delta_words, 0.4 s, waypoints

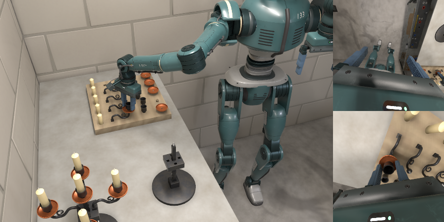R -181 822 1055, -6 100 -2, -81 -3 58, 37. L 477 523 849, 0 100 0, -99 0 -10, 110. Base. Camera 1780, -1 63 78, 100 2 0

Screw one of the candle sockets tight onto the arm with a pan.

R right 1 away 1 tipaway 3 ccw 51 tipleft 1 L right 0 B500500500
